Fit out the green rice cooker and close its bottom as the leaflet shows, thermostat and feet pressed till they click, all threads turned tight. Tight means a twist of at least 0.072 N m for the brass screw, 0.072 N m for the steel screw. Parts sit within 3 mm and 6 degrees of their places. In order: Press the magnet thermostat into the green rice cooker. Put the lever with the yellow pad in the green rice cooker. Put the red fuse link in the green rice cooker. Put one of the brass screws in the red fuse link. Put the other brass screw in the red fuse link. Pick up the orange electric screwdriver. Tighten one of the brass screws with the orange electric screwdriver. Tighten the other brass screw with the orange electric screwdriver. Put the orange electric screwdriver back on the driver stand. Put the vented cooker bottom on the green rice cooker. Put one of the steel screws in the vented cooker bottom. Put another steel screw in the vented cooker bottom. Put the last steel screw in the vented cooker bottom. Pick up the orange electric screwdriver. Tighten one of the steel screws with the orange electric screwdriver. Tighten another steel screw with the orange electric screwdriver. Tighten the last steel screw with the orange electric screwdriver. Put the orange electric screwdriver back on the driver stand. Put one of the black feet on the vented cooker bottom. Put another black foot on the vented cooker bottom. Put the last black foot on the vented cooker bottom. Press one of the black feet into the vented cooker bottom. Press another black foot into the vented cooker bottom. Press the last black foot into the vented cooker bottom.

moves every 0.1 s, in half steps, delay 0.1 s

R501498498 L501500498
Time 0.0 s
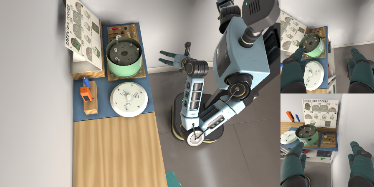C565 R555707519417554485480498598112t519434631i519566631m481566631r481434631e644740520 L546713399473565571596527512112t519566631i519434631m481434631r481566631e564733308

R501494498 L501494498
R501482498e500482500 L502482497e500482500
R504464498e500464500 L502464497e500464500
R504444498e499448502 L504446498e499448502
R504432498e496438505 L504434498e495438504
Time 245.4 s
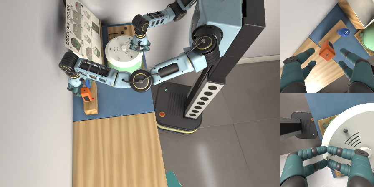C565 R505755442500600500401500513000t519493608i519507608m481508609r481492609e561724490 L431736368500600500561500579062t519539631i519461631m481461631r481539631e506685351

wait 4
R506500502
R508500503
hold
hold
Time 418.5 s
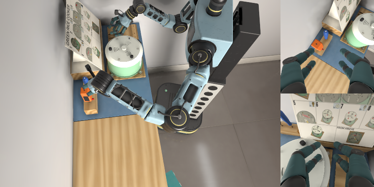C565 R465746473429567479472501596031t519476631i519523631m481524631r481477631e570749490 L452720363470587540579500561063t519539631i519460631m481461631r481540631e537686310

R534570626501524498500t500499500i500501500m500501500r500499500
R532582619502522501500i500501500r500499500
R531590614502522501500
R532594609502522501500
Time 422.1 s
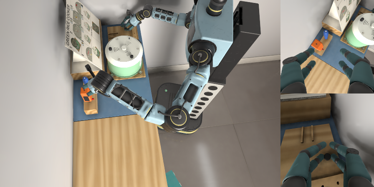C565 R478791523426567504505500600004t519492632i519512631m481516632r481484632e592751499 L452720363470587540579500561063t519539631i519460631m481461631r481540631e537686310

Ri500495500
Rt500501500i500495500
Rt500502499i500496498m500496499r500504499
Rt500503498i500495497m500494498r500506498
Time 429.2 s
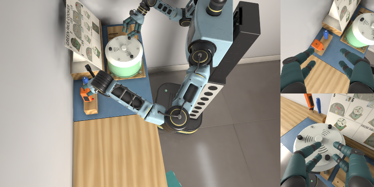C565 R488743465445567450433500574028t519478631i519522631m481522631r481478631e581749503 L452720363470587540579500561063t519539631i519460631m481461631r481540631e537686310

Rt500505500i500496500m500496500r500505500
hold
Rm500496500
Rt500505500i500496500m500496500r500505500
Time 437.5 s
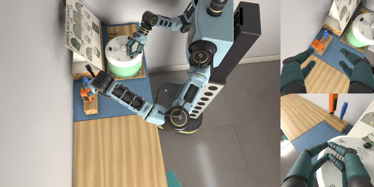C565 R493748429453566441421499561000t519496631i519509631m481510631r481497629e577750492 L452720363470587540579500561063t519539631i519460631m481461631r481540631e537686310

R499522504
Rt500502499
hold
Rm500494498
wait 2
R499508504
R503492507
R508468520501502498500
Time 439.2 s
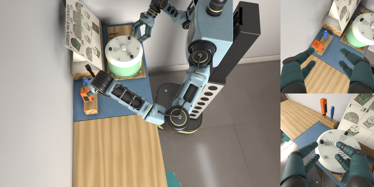C565 R502734452446564445429501570045t519469631i519530632m481529631r481470632e584751499 L452720363470587540579500561063t519539631i519460631m481461631r481540631e537686310

R511492523500504500500
Rt500501500i500499499
hold
Ri500499500
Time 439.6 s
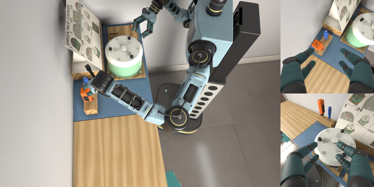C565 R504732456445564446430501572046t519469631i519531631m481530631r481470631e587751501 L452720363470587540579500561063t519539631i519460631m481461631r481540631e537686310

hold
hold
hold
hold
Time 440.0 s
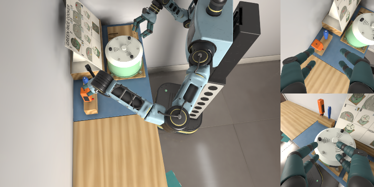C565 R504732456445564446430501572045t519469631i519530631m481530631r481470631e587751501 L452720363470587540579500561063t519539631i519460631m481461631r481540631e537686310

hold
hold
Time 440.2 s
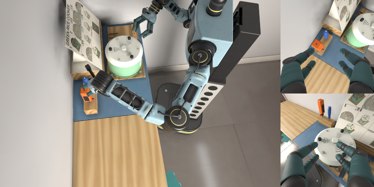C565 R504732456445564446430501572045t519469631i519530631m481530631r481470631e587751501 L452720363470587540579500561063t519539631i519460631m481461631r481540631e537686310

hold
hold
hold
hold
hold
hold
hold
hold
hold
hold
hold
R503498502
done
